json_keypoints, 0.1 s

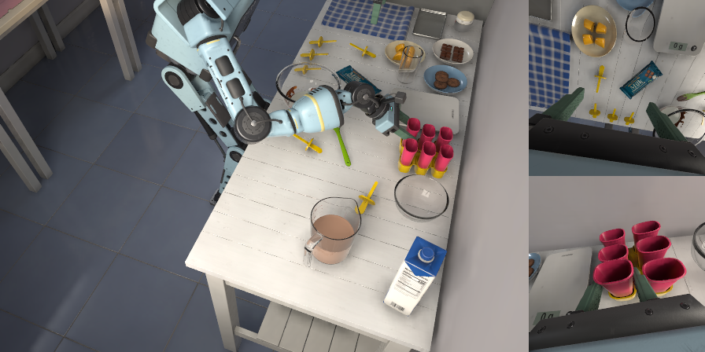R 676 -193 79, 80 17 -57, 20 -98 -1, 50. L 475 151 226, 0 0 -100, 0 -100 0, 110. Base. Camera 614 -1196 1057, -23 56 -79, 93 36 -1
{"right": {"points": [580.1, -213.4, 147.6, 669.7, -159.2, 79.5, 683.3, -227.4, 78.6]}, "left": {"points": [475.4, 150.6, 345.7, 475.4, 85.6, 225.7, 475.3, 215.6, 225.6]}, "base": [0.0, 0.0, 0.000]}

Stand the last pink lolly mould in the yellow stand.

{"right": {"points": [580.0, -213.2, 135.3, 670.0, -160.8, 67.3, 682.9, -225.3, 66.4]}, "base": [0.0, -0.1, 0.000]}
